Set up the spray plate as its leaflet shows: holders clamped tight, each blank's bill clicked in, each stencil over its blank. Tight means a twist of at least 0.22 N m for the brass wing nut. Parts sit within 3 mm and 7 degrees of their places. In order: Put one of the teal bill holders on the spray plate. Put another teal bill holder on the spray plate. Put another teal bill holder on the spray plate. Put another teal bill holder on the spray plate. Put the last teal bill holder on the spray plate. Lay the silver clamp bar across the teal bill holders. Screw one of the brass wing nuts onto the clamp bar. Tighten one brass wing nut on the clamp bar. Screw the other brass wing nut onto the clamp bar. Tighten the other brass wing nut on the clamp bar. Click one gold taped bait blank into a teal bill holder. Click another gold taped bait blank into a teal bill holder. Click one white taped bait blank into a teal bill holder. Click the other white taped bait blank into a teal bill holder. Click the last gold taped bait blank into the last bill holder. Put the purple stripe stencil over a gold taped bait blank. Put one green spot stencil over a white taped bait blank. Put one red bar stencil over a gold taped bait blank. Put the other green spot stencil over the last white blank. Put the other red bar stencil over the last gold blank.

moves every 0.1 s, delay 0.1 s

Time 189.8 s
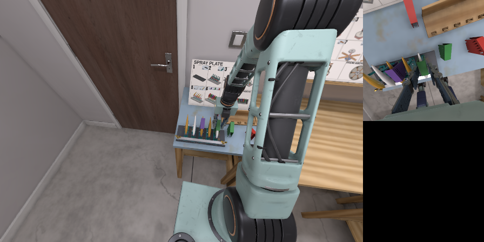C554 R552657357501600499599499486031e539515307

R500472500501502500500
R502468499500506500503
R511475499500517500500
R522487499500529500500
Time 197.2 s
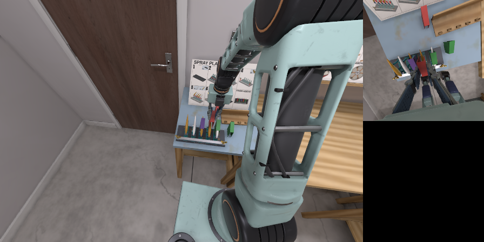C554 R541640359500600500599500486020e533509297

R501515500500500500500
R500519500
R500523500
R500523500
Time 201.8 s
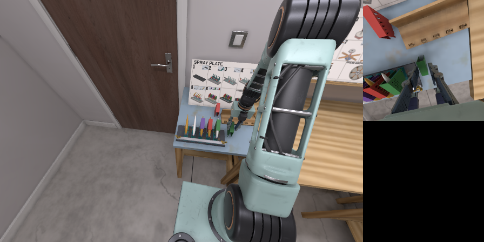C554 R574665359500600500599500485032e550523315

R500500500500500500467
hold
R500500500
hold
hold
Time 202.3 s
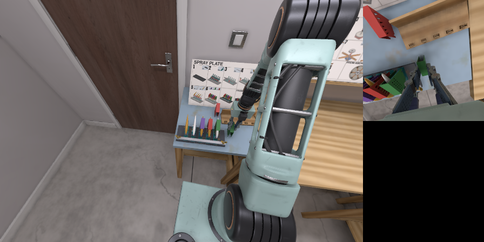C554 R574665359500600500599500485021e550523315

hold
hold
hold
R500491500
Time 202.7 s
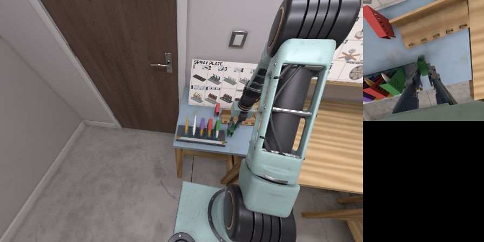C554 R574665359500600500599500485020e550523315

R500481500
R500467500
R500457500
R499453500
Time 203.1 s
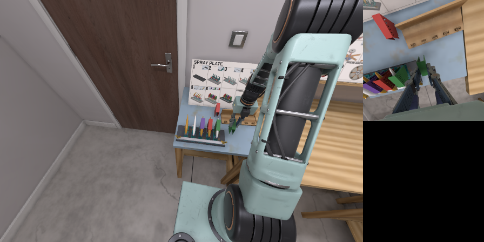C554 R574655359500600500599500485020e549519310

R497455500
R489463500
R479472501
R466481502
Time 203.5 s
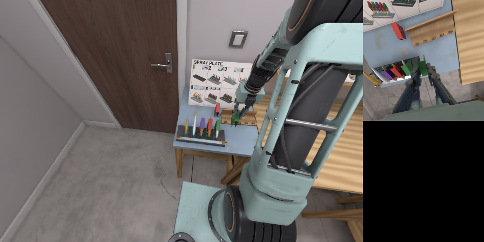C554 R571637359500600501599500485020e545510299

R456489503
R450496503
R447500503
R446501502
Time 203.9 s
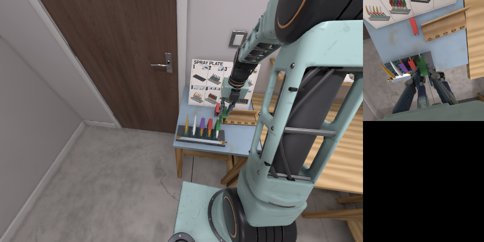C554 R551632361501600500599499485020e538507294

R446501502
R447503502
R450505502
R462509502
